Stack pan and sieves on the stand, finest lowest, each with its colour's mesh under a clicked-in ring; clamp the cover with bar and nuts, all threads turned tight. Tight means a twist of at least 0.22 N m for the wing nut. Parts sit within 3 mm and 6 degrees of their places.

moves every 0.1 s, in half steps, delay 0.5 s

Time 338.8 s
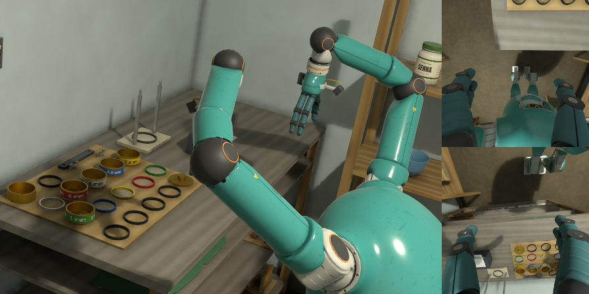C523 R586667702500600500455500411126t500425646i512574647m488574647e655636715 L522671624500600500544500590126t500575645i512426647m488426647e520640554

hold
R500494500 L500494500e493504505
R501482498e497492510 L503482499e484508512
R501468498e495482513 L503466499e479502516
R502454501e497470510 L500452500501500503500e485492519
R503446499501500503500e500460500 L500446500e494476515
R503452499e501458498 L503452499e501466505
R503456499e502456497 L503456499e506458501
R500458500e503454495 L500458500e508456498
R500458500e503452495 L500458500e508456498
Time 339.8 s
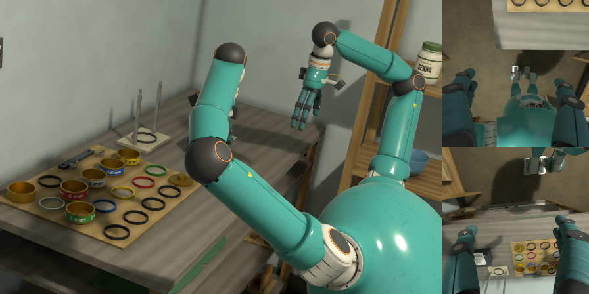C523 R587660702500600500455500411126t500425646i512574647m488574647e654631717 L522663624499600501544500590126t500575645i512426647m488426647e516640557

R500458500e503452495 L500458500e508456498
R499460502e501452494 L499460502e507460500
R496472502e503454495 L496472502e504466498
R495488501499500497500e501468498 L495490501499500497500e500478496
R496502502 L496504502
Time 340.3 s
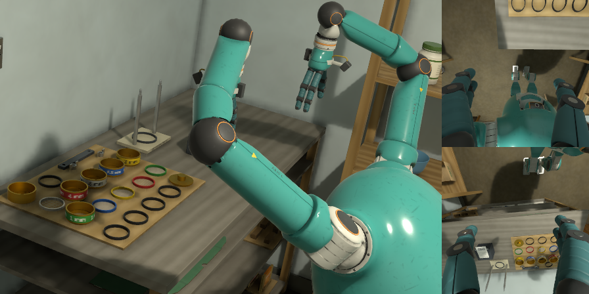C523 R587647702499600500455499411126t500425646i512574647m488574647e655619716 L523651623499600501544500590126t500575645i512426647m488426647e518629558

hold
L500498500
hold
hold
hold
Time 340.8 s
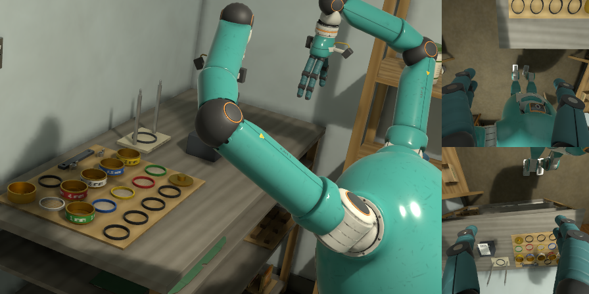C523 R586642702500600500455500411126t500425646i512574647m488574647e655610715 L522645624501600500545500590126t500575645i512426647m488426647e519621558

hold
hold
hold
hold
hold
B500499503
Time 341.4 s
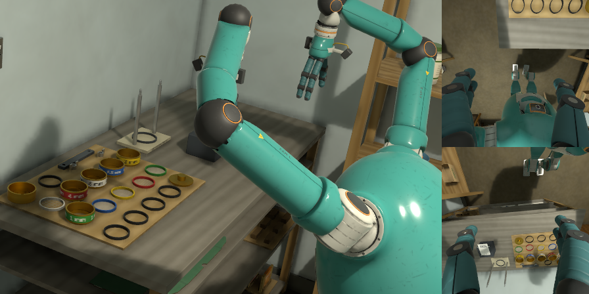C523 R586642703500600500455500411126t500425646i512574647m488574647e655610715 L522645624500600500544500590126t500575645i512426647m488426647e519622558

B501497509
B501494518
B502491528
R500500500 B503488538
B504486546
B504483553
B505481560
B506479566
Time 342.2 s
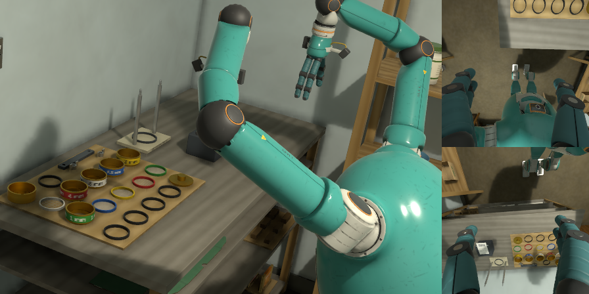C523 R583642702500600500459500409126t500425646i512574647m488574647e650610719 L522645621500600500541500591126t500575645i512426647m488426647e522621554

B506478571
B507477576
B507476578
B507475581
B507474582
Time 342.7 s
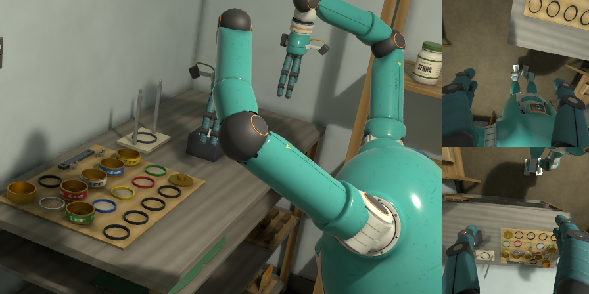C523 R566641700500600500477500403126t500425646i512574647m488574647e627610729 L522645609500600500522500597126t500575645i512426647m488426647e536621542

B507475580
B507475579
B507476577
B507477574
B506479568
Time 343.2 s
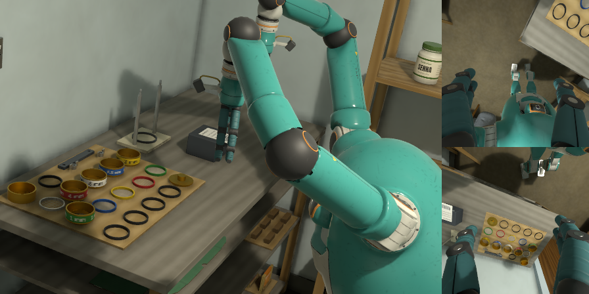C523 R542641691500600500506500400126t500425646i512574647m488574647e591610736 L526645590500600500493500600126t500575645i512426647m488426647e559621531

B505480563
B505483556
B504485548
B503487541
B502490532
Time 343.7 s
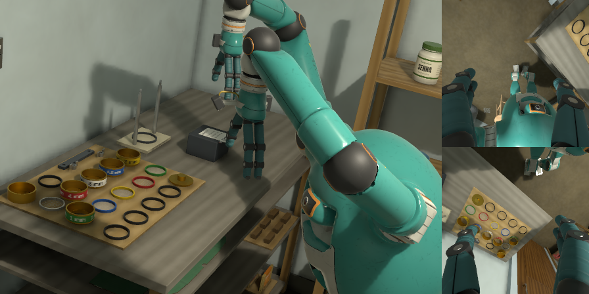C523 R522642675500600500535500406126t500425646i512574647m488574647e557610733 L535645575500600500465500594126t500575645i512426647m488426647e584621527

B502493523
B501496513
L501500498
hold
hold
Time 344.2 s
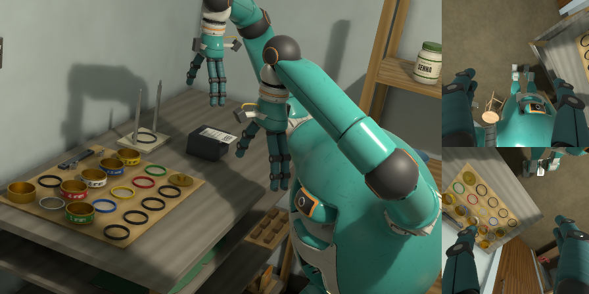C523 R512642662500600500552500414126t500425646i512574647m488574647e537610727 L544645566500600500448500585126t500575645i512426647m488426647e599621528

hold
hold
R497516505500502500500t500506500i500494500m500494500
R491534511500504500500t500512500i500488500m500488500
R484560521500506500500t500511500i500489500m500489500
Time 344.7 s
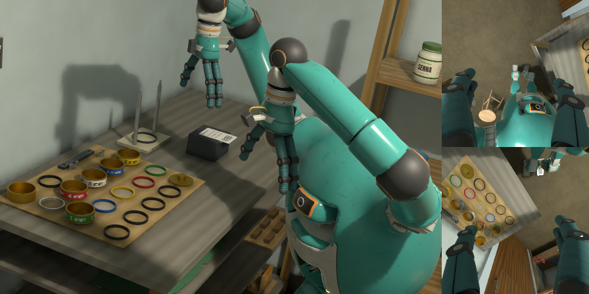C523 R511641660500600500554500416126t500425646i512574647m488574647e534610725 L546645564500600500445500584126t500575645i512426647m488426647e601621528

R479582529500508500500t500509499i500490499m500490499
R474596533500510500500t500507500i500489500m500489500
R472598537500510500500t500506500i500489500m500489500
R468598539500510500500t500506500i500488500m500488500
R465596540500510500500t500507500i500489500m500489500
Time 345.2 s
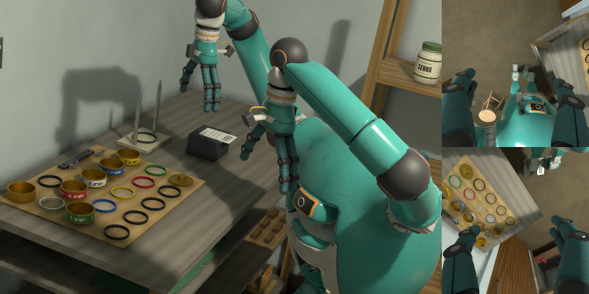C523 R509649662500600500552500415111t500435646i512563647m488563647e532614729 L546645564500600500445500584126t500575645i512426647m488426647e601621528

R460592542500510500500t500507500i500489500m500489500
R455592543500510500500t500508500i500490500m500490500
R452588544502510501500t500508500i500495500m500495500
R448586542502510501500t500509500i500496500m500496500
R441582542502510501500t500509500e503558518
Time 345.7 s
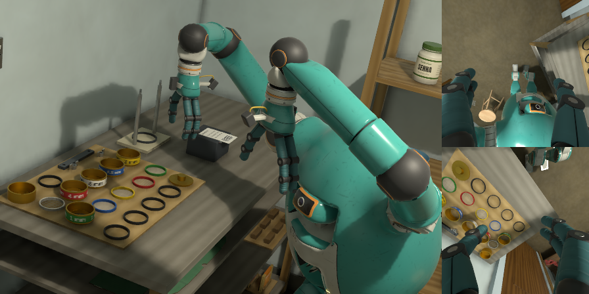C523 R501675672500600500544500410085t500445646i512547647m488547647e522635741 L546645564500600500445500584126t500575645i512426647m488426647e601621528

R432574542502510501500t500501500i500496500m500496500e511516513
R422566536502510501500t500512498i500487498m500487498
R417558528500510500500t500503499i500497499m500497499e493486492
R419544520499510502500t500515498i500492499m500492499e480500482
R424530512501508503500t500498501i500507501m500507501e470522476
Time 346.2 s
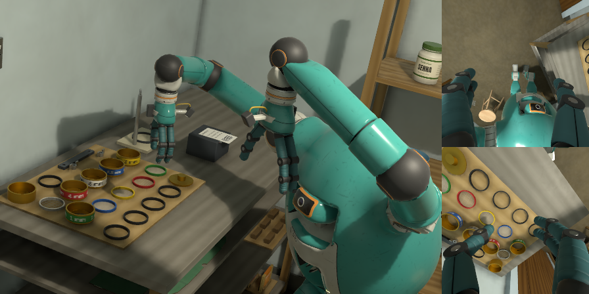C523 R488697682501600499536499407065t500456646i512538647m488538647e518658747 L546645564500600500445500584126t500575645i512426647m488426647e601621528

R426522504501508503500i500506501m500506501
R416522493499508502500
R406522483499508502500t500497500
R401522471502510501500
R401522464502512501500
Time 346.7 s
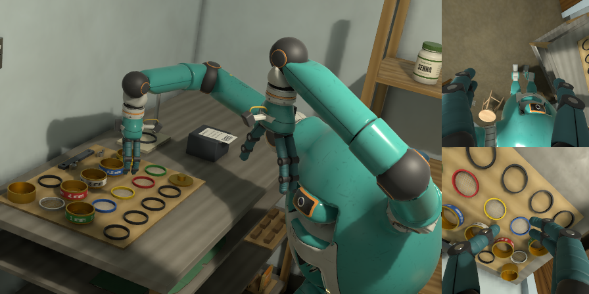C523 R465713690501600500526499404045t500469645i512530646m488530646e515661746 L546645564500600500445500584126t500575645i512426647m488426647e601621528

R405520457501510503500
R412518452501510503500
R428518457501508503500
R445520464501506503500
R466522478501506503500
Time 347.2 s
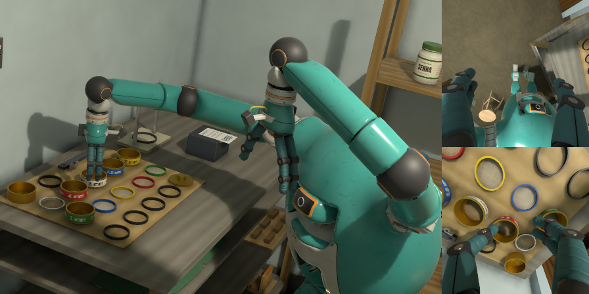C523 R443718686501600499519499402057t500462646i512536647m488536647e503674732 L546645565500600500445500584126t500575645i512426647m488426647e601621528

R484522491
R495514501
hold
hold
hold
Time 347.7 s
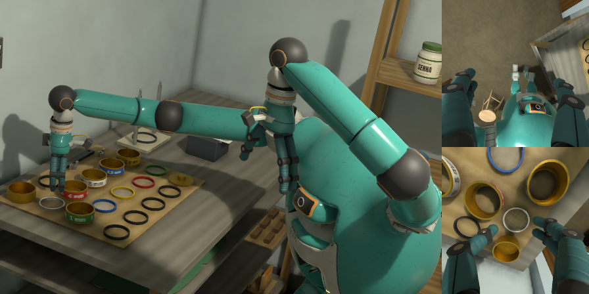C523 R423724674501600499511499401057t500462646i512537647m488537647e491678702 L546645564500600500445500584126t500575645i512426647m488426647e601621528

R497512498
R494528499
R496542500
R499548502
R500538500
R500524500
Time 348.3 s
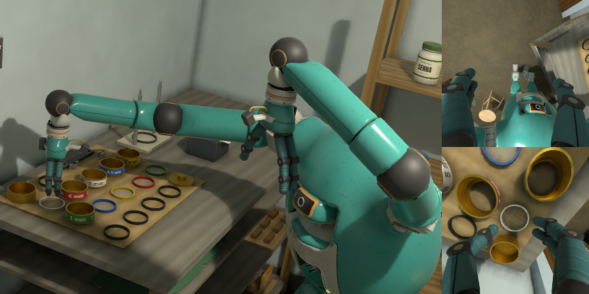C523 R422726674500600499510499401057t500462646i512537647m488537647e491679701 L546645564500600500445500584126t500575645i512426647m488426647e601621528

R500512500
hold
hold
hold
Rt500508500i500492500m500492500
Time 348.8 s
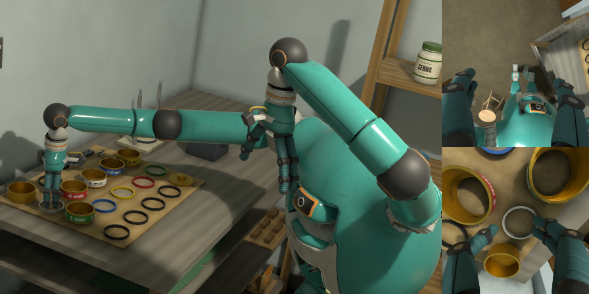C523 R422737674500600499510499401057t500462646i512537647m488537647e492683700 L546645564500600500445500584126t500575645i512426647m488426647e601621528

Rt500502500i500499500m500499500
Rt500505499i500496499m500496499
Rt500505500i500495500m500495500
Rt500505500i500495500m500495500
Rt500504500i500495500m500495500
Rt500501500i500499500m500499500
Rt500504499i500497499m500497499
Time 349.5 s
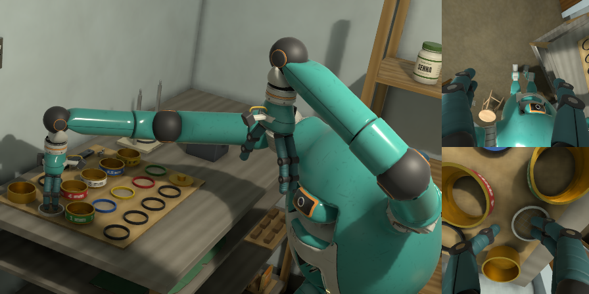C523 R422738674500600499510499401050t500466646i512533647m488533647e492683700 L546645564500600500445500584126t500575645i512426647m488426647e601621528

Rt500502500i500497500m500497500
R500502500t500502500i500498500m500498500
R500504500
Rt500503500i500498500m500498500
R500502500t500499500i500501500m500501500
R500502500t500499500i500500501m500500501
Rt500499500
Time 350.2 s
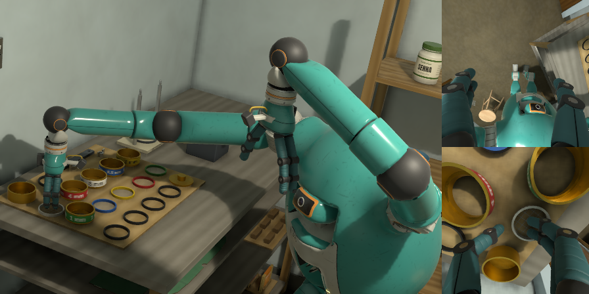C523 R422738674500600499510499401036t500473645i512526646m488526646e492683700 L546645564500600500445500584126t500575645i512426647m488426647e601621528

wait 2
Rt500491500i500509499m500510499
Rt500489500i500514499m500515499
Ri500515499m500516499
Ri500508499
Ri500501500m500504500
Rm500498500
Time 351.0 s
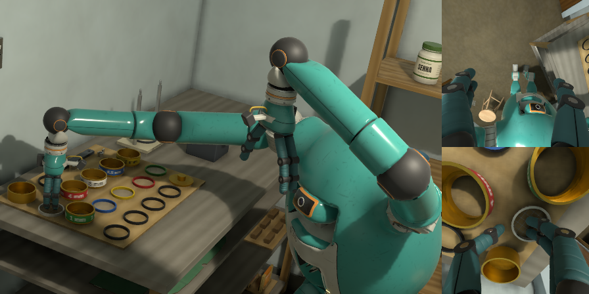C523 R422738674500600499510499401036t500473645i512526647m488526647e492683700 L546645564500600500445500584126t500575645i512426647m488426647e601621528

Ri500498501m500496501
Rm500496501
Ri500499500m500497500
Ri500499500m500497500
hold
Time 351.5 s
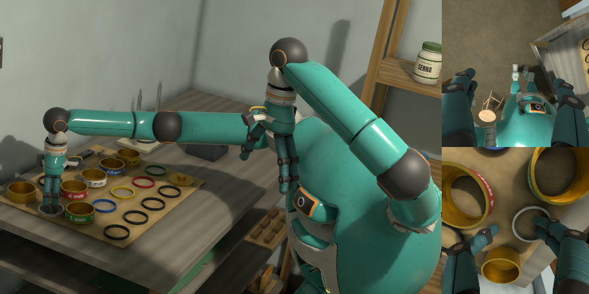C523 R422738674500600499510499401059t500463645i512538646m488540646e492684700 L546645564500600500445500584126t500575645i512426647m488426647e601621528

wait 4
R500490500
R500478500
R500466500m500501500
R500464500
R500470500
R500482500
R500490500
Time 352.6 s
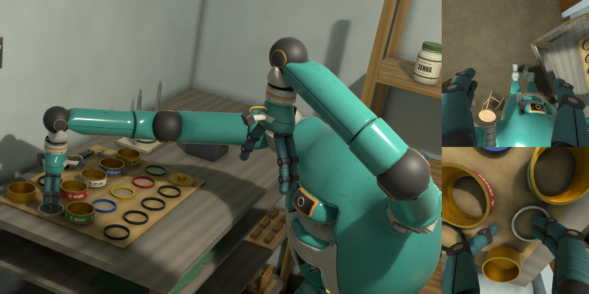C523 R422736674500600499510499401057t500462645i512537647m488536647e492683700 L546645564500600500445500584126t500575645i512426647m488426647e601621528

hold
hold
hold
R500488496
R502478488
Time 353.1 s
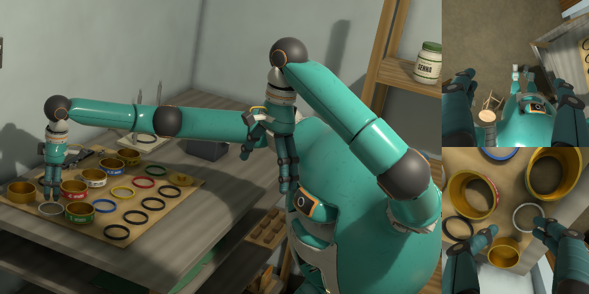C523 R422730674500600499510499401057t500462645i512537647m488537646e491680701 L546645564500600500445500584126t500575645i512426647m488426647e601621528

R504486472502500501500
R508504461
R506514469
R503518486
hold
R501504498
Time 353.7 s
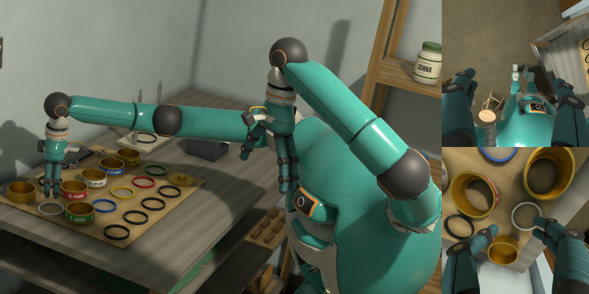C523 R422726673500600499510499401057t500462645i512537647m488537646e491679699 L546645564500600500445500584126t500575645i512426647m488426647e601621528

hold
hold
R500510500
R500520500
R500532500
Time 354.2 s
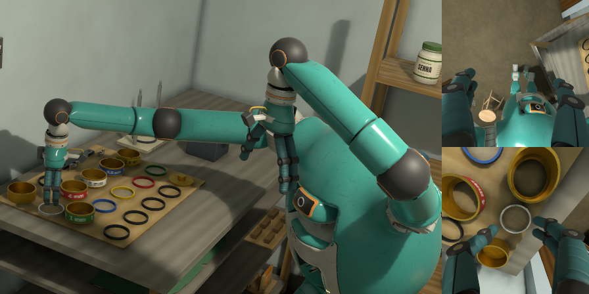C523 R423729667500600500510500401057t500462645i512537647m488537646e491681698 L546645565500600500445500584126t500575645i512426647m488426647e601621528

R498536499
R500528500
R499518502
hold
hold
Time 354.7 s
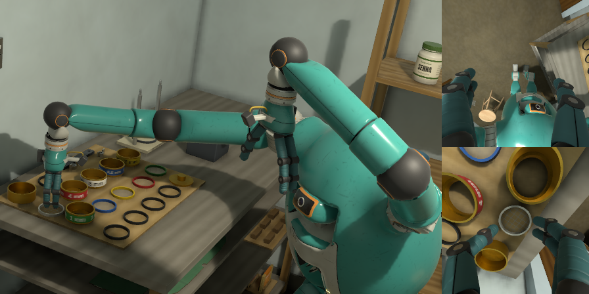C523 R423733667500600500510500401057t500462645i512537647m488537646e491682697 L546645564500600500445500584126t500575645i512426647m488426647e601621528

hold
R500502500t500508500i500492500
Rt500501500i500499500m500499500
R500504500t500504500i500497500m500496500
Rt500503500
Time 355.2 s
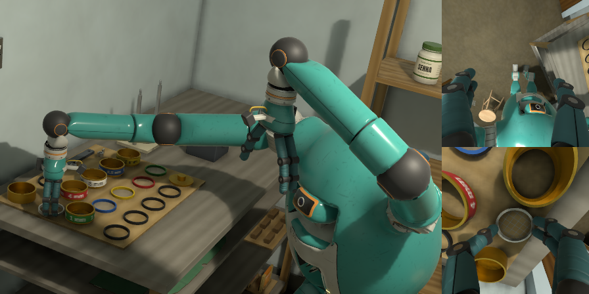C523 R423738667500600500510500401058t500462645i512537647m488537646e492684697 L546645564500600500445500584126t500575645i512426647m488426647e601621528

R500504500t500505499i500495499m500494499
hold
Rt500505499i500495499m500494499
Rm500495500
Rt500506500i500495500m500495500
R500496500m500495500
R500484500
R501462503
R504434509
R513434530
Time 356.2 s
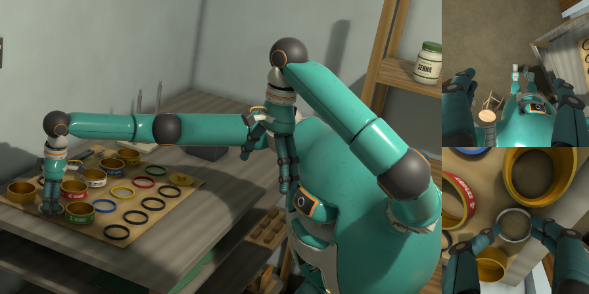C523 R423738667500600500510500401049t500467645i512532646m488533646e492684697 L546645564500600500445500584126t500575645i512426647m488426647e601621528

R526462563
R534488589
R538498595
R540502595
R540502595498500499500
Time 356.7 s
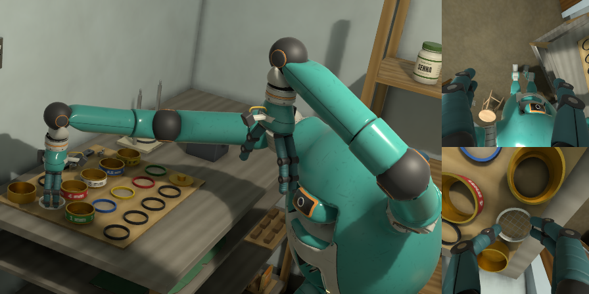C523 R424727669499600500511500401047t500468646i512532647m488532646e491680701 L546645564500600500445500584126t500575645i512426647m488426647e601621528

R538502591
R535502587
R530504577
R524504562e532468544
R518506545
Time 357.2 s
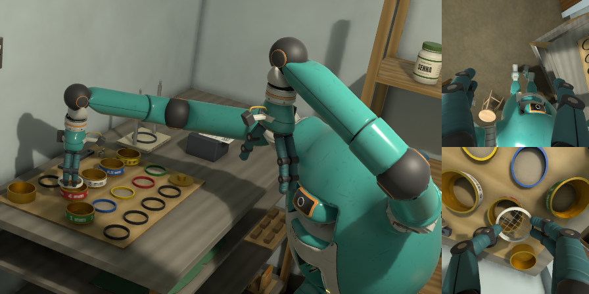C523 R433725692499600500510500401047t500468646i512532647m488532646e501679728 L546645564500600500445500584126t500575645i512426647m488426647e601621528

R512510528
R506510513
hold
hold
R500500500
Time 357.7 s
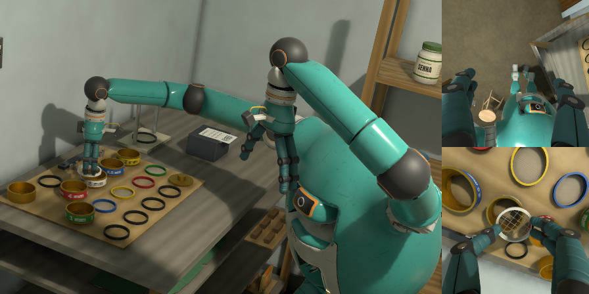C523 R442726713499600499510500401047t500468646i512532647m488532646e511672742 L546645565500600500445500584126t500575645i512426647m488426647e601621528

hold
R500504500
R503508499
R503510499
R503510499
R502510501
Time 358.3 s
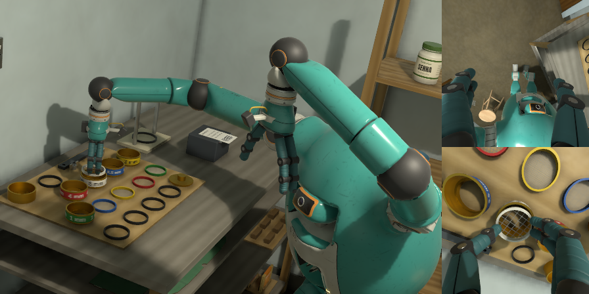C523 R443727715500600499511499401047t500468646i512532647m488532646e512672744 L546645564500600500445500584126t500575645i512426647m488426647e601621528

R500508500
R500506500
hold
hold
hold
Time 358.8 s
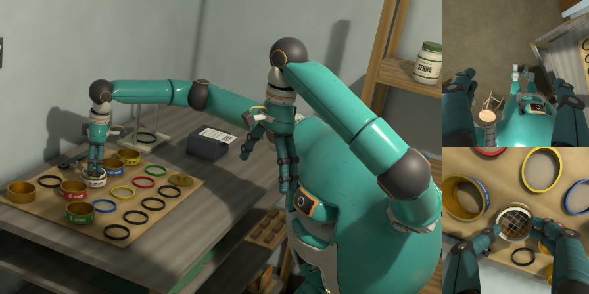C523 R443729715500600499510499401047t500468646i512532647m488532646e513672744 L546645564500600500445500584126t500575645i512426647m488426647e601621528

R500502500t500504499i500497500
Rt500501500i500499500m500499500
R500502500t500497500i500502500m500502500
Rt500496500i500503500
Rt500496500m500503500
Rm500502500
R500498500t500497500i500503500m500503500
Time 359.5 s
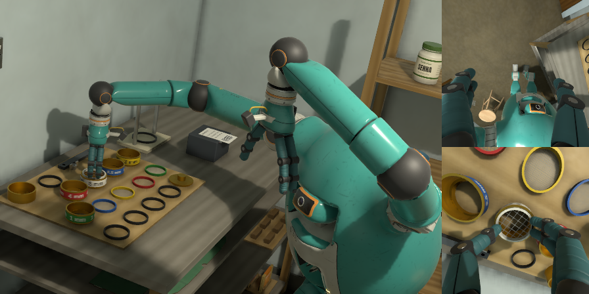C523 R443730715500600499510499401047t500468646i512532647m488532646e513673744 L546645564500600500445500584126t500575645i512426647m488426647e601621528

R501488498500502500500
R504476493500508500500
R520474472500526500500
R540480449500544500500
R553490436500556500500
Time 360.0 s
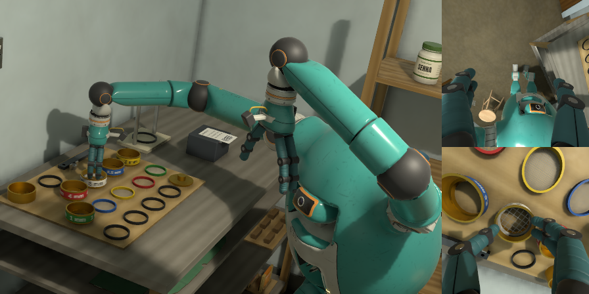C523 R443731715500600499510499401054t500464646i512535647m488535646e513673744 L546645564500600500445500584126t500575645i512426647m488426647e601621528

R561498426499562502500
R563502423499564502500
R563502423500564500500
R563502423498564499500
R563502423498564499500e488510489
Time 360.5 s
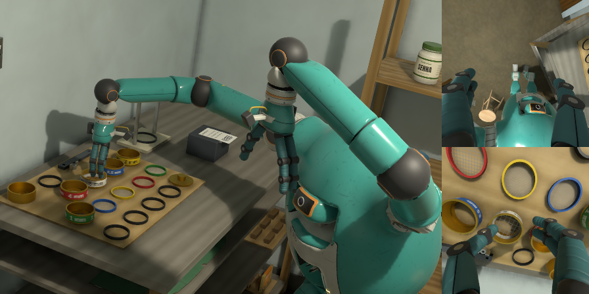C523 R451725706500600500481500402058t500462646i512536647m488537646e514669746 L546645564500600500445500584126t500575645i512426647m488426647e601621528

R560504428500562500500e484514484
R553504436500556500500
R542506446497546501500
R533512459498536499500
R519514474498526499500
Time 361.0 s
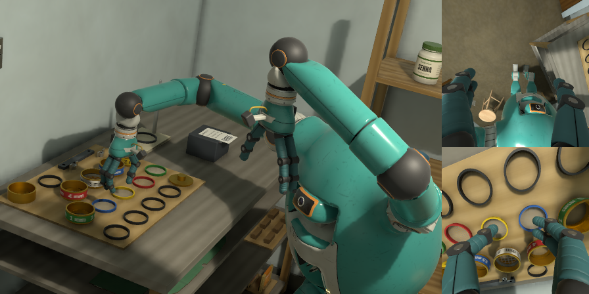C523 R469726685499600500430500429058t500462646i512537647m488537646e514669745 L546645564500600500445500584126t500575645i512426647m488426647e601621528

R510514487500516500500
R504510498500508500500
R500502500
hold
hold
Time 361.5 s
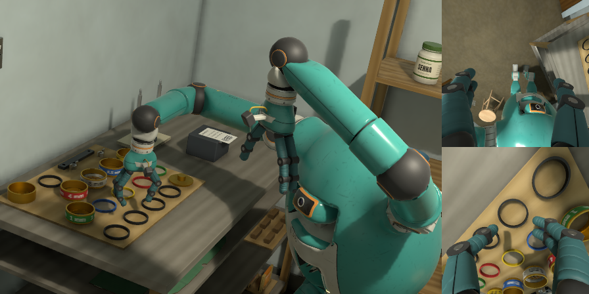C523 R479728672500600500408500461058t500462646i512537647m488537646e510675741 L546645564500600500445500584126t500575645i512426647m488426647e601621528

R502510501
R503522502
R503532502
R502536501
R500530500
R500518500
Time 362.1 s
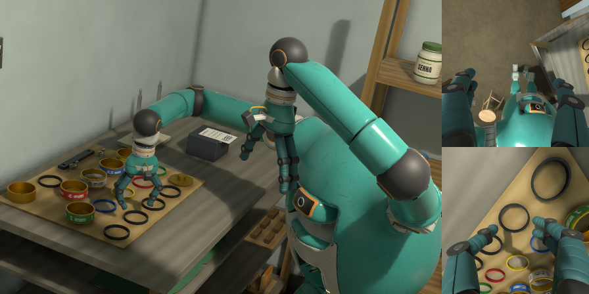C523 R480730672500600500406500465058t500462646i512537647m488537646e510676741 L546645564500600500445500584126t500575645i512426647m488426647e601621528

R500508500
hold
hold
Rt500504500i500496500m500496500
Rt500512500i500489500m500489500
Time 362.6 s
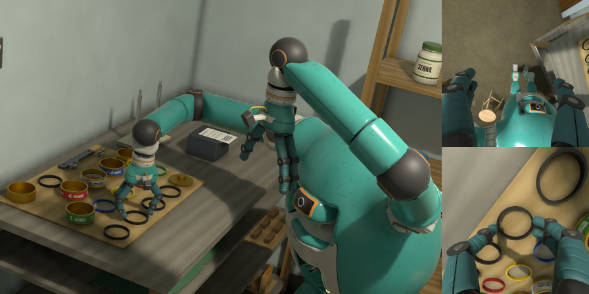C523 R480737672500600500406500465058t500462646i512537647m488537646e510680741 L546645564500600500445500584126t500575645i512426647m488426647e601621528

Rt500503500i500498500m500498500
Rt500504499i500497499m500498500
Rt500506498i500494498m500495499
Rt500508499i500493499m500494499
Rt500507499
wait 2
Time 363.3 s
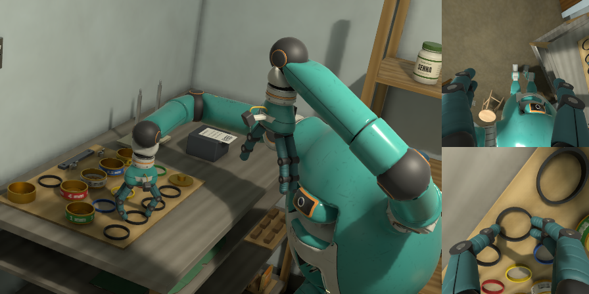C523 R480737672499600500406499465049t500467645i512533647m488533646e510680741 L546645564500600500445500584126t500575645i512426647m488426647e601621528

R502490501
R501470503
R493442508
R482428520
R460448546
R441480570
R432498583
R431500585
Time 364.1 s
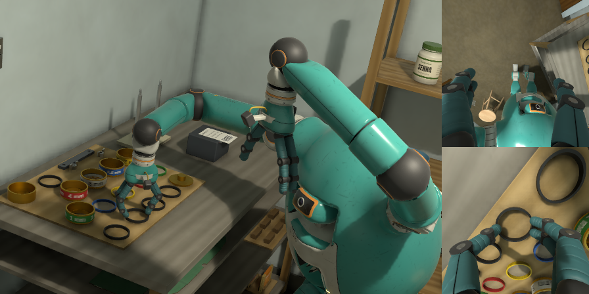C523 R480733673500600500406500465048t500467645i512532646m488532646e510676741 L545645564500600500445500584126t500575645i512426647m488426647e601621528

R430500586
R432502583
R434504580
R438504575
R448506562
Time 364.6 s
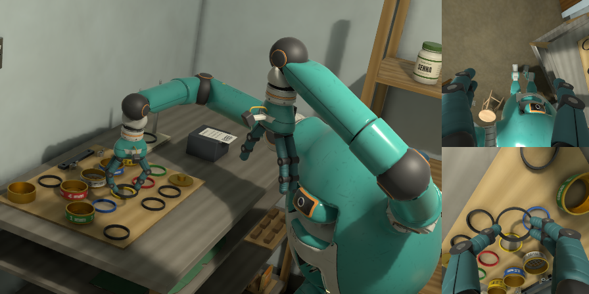C523 R466724688500600500406500465048t500467645i512532646m488532646e515666746 L546645565500600500445500584126t500575645i512426647m488426647e601621528

R458506550
R472510532
R485510519
R493508508
hold
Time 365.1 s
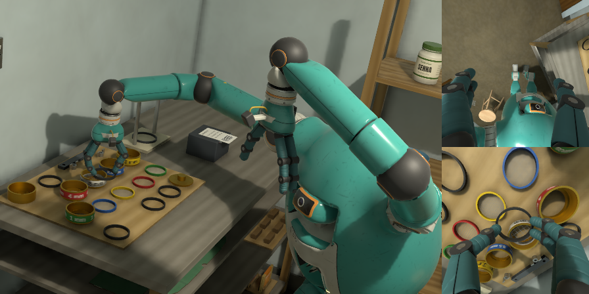C523 R448725710500600499406499465047t500467645i512532646m488532646e514668745 L546645564500600500445500584126t500575645i512426647m488426647e601621528

hold
hold
R500504496
R501510491
R501512494
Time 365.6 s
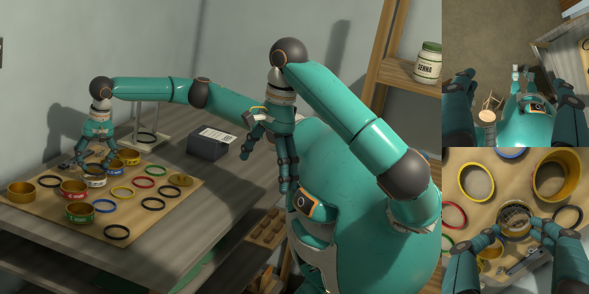C523 R443727716499600499407499465047t500467645i512532646m488532646e513671744 L546645564500600500445500584126t500575645i512426647m488426647e601621528

R501508498
R500508500
R500508500
hold
R500502500
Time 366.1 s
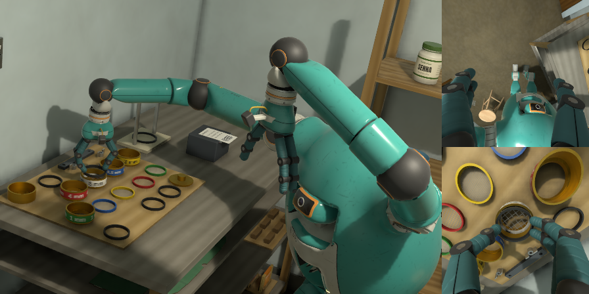C523 R443729715499600500407499465047t500467645i512532646m488532646e512672744 L546645564500600500445500584126t500575645i512426647m488426647e601621528

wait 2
R500502500
R498504499t500504500i500497500m500496500
Rt500499500i500501500m500500501
Rt500497500i500503500m500503500
Rt500496500i500504500
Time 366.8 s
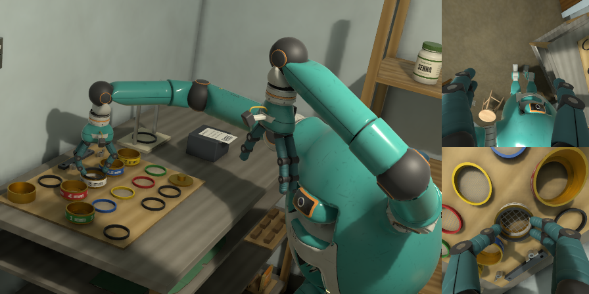C523 R443730715499600500406499465047t500467645i512532646m488532646e512672744 L546645564500600500445500584126t500575645i512426647m488426647e601621528

Rt500497500i500503500
R502498501t500504500i500495500m500495500
R505494503501500494500t500512500i500488500m500488500
R513492505503500490500t500512500i500488500m500488500
R531496513t500504499i500496499m500497499
